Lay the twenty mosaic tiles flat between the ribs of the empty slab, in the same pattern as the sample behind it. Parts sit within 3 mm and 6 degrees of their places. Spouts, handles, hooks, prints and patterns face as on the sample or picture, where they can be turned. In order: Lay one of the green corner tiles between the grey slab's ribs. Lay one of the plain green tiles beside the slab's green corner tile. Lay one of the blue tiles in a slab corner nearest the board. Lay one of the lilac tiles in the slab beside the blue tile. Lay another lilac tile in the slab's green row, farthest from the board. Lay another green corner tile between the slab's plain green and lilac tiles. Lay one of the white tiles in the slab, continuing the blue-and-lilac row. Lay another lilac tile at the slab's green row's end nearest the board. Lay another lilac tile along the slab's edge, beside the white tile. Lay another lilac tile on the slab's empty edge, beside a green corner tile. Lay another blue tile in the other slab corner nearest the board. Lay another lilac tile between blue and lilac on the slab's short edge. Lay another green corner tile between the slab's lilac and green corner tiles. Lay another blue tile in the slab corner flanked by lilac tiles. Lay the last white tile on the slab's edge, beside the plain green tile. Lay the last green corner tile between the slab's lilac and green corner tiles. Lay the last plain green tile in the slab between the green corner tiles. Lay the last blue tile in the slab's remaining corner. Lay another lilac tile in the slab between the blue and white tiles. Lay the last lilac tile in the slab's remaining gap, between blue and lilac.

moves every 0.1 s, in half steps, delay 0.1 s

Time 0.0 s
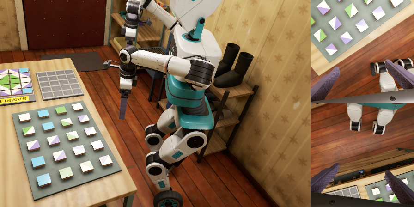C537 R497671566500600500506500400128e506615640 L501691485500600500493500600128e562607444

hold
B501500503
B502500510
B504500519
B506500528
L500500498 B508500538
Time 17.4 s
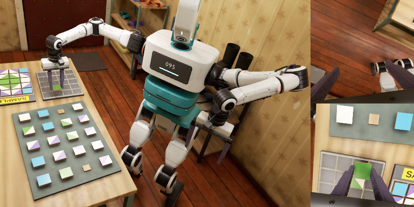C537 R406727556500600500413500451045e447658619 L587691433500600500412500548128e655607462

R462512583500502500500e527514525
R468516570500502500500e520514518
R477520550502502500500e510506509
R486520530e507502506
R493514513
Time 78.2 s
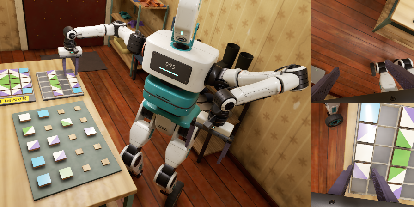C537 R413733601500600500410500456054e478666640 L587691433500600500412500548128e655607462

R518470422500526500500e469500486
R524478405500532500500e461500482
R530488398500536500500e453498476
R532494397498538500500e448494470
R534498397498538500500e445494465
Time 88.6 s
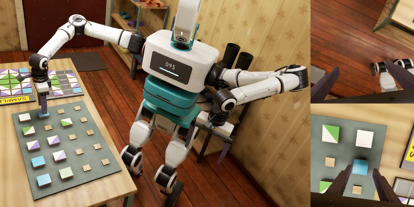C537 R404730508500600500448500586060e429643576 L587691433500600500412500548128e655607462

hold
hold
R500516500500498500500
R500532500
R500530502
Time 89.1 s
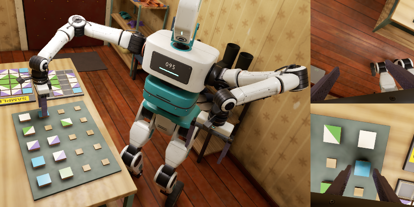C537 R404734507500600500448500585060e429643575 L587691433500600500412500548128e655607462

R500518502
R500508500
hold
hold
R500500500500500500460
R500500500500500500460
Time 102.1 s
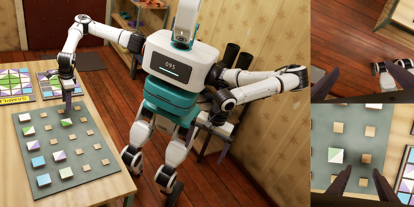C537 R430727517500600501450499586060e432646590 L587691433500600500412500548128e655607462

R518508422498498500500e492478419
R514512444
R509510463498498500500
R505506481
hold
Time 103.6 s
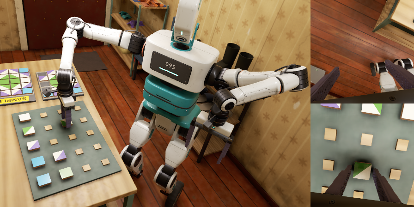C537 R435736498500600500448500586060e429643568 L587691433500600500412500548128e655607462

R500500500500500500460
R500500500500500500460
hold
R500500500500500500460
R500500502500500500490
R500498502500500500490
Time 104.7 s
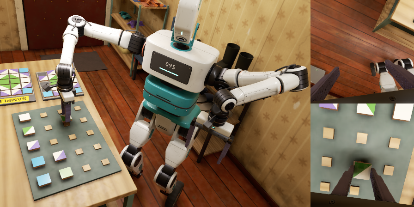C537 R433731503500600500448500585045e429642573 L587691433500600500412500548128e655607462

R468482595
R466490603502502500500
R466496603
R466500603502502500500
R464500602
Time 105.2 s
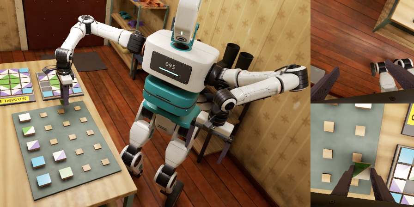C537 R424727529500600499450500586045e435650601 L587691433500600500412500548128e655607462

R466500603502502500500e554546580
R464500602502504500500e555546568
R464500602e554536557
R464500602e553528551
R465500605502502500500e549522541
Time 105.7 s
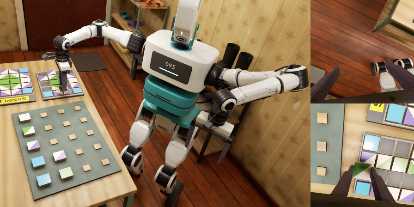C537 R414727558500600499451501587045e450662622 L587691433500600500412500548128e655608462

R466500603e548520537
R464504602502502500500e540512529
R464508600e535510523
R469512589502502500500
R474516576
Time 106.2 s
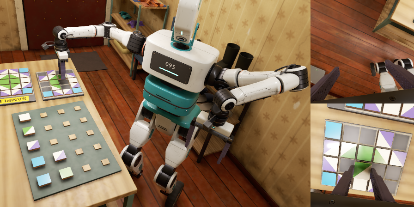C537 R405728586500600500453500588045e463667632 L587691433500600500412500548128e655607462

R480518555502502500500
R488520532
R495514513
R499504504
hold
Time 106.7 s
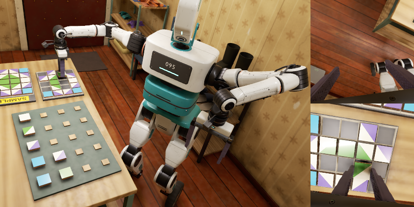C537 R401733596500600501454500589045e466667634 L587691433500600500412500548128e655607462

hold
R500510500
R500520500e502512499
R500520500e504512499
R500514500
R500510500
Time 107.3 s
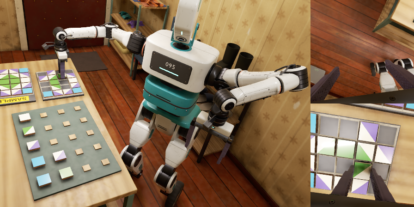C537 R401736596500600500454500589045e466668633 L587691433500600500412500548128e655607462

R500508498500500502510
R500504498498500501509
R500500500
hold
hold
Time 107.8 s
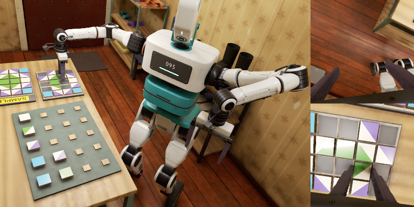C537 R401737596500600499454500589054e467669634 L587691433500600500412500548128e655607462

hold
R500486498
R501474494502498500506
R502462476502492500500
R504458453500484498500
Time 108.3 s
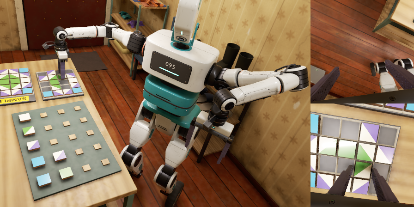C537 R401732594499600500452499587054e466667633 L587691433500600500412500548128e655607462

R506462429500476498500e466492479
R509470409500470500500e459490473
R509480401500466500500e453482467
R509490399500464500500e448480460
R508498397498464500500e449480456
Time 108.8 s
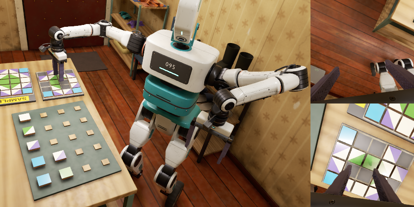C537 R403725573500600501431499572060e457664628 L587691433500600500412500548128e655607462

R508500397498466500500
R510500397498466500500
R510500397498464500500
R507500399498464500500
R507500399500466500500
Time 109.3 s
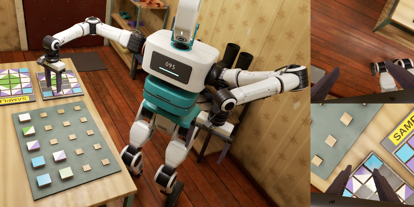C537 R406725544500600500411500545060e442655613 L587691433500600500412500548128e655607462

R510500397500466500500
R510500397498464500500
R509498399498464500500
R507498399498466500500e479468406
R508500397498466501500e485468403
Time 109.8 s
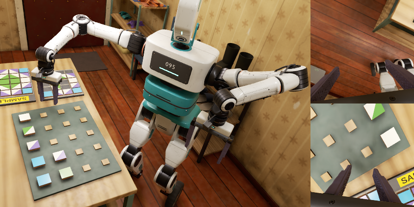C537 R408725516500600501401500513060e431646589 L587691433500600500412500548128e655607462

R508498397498466501500
R509500399500464500500
R509500401500464500500
R507500409498468501500
R506500421498474501500
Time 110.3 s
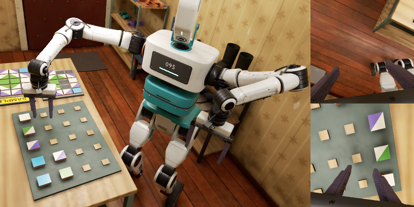C537 R411725488500600501402501479060e430641561 L587691433500600500412500548128e655607462

R505500441498480501500
R504500460500486500500
R501498480
R500500494
R498500500498500501500
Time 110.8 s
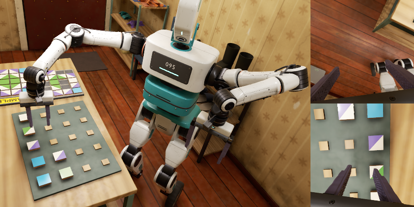C537 R412725476500600501406501466060e433642546 L587691433500600500412500548128e655607462

hold
hold
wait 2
R500500502
hold
hold
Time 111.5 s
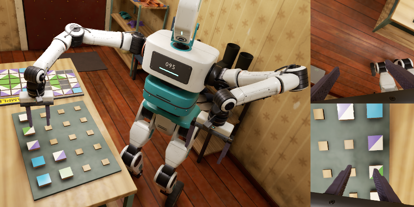C537 R411725476500600500406500466060e433642547 L587691433500600500412500548128e655607462

hold
B503500505
B510500519
B519501537
R501502494 B526501550
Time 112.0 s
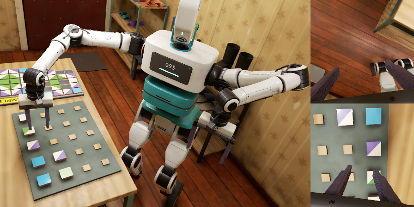C537 R413725468500600499407500463060e432642542 L590691432500600500410500544128e656607463

L502502499 B528501553
B525501547
B517501532
R500498502
R497498505 L498498501
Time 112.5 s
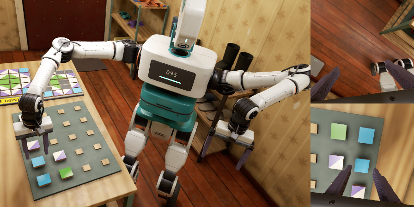C537 R424725433500600500415500448060e431642507 L605691426500600500404500529128e665608468

hold
hold
hold
hold
hold
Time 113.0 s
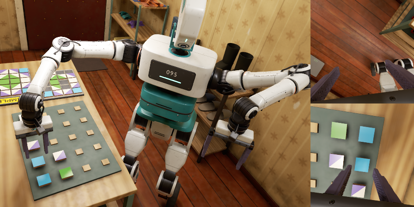C537 R423725434500600500414500448060e430642508 L604691426500600500404500530128e665607468

R502522499
R503544497
R501546496
R501536496
R502524499
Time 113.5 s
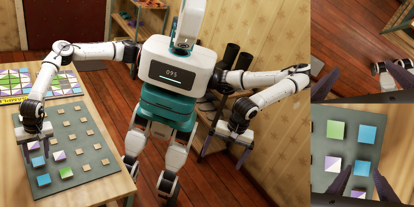C537 R423733434500600500414500449060e431645506 L604691426500600500404500530128e665607468

R502516500
R500508500
hold
hold
R500500500500498500460
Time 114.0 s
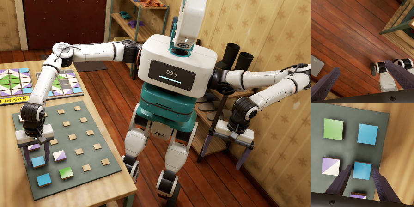C537 R424736434500600500414500448060e431647505 L604691426500600500404500530128e665607468

R500500500500498500460
R500500500500500500460
R500500500500500500460
R500498500500500500490
R499488504500500500490
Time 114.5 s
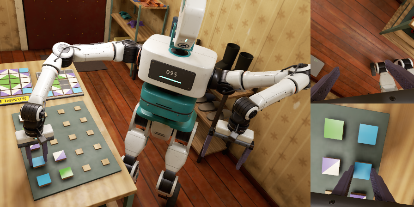C537 R424736434500600500415500448045e431647505 L604691426500600500404500530128e665607468

R498474510500500500490
R490468531
R482468555500502500500
R476474578
R470482593
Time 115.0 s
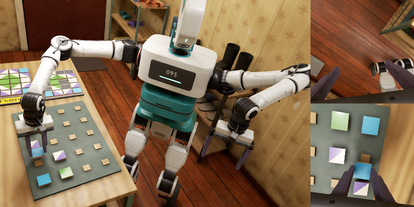C537 R421729442499600499414499448045e427644513 L604691426500600500405500530128e665607468

R469490599
R469496599502502499500
R469498599
R468500601
R468500601
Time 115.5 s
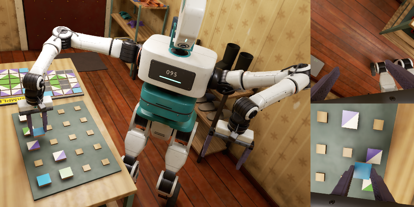C537 R412727470500600500414499449045e421645541 L604691426500600500404500530128e665607468

R468500601500502500500
R469500599
R469500599
R469500599e528534577
R469502599502502499500e532536576
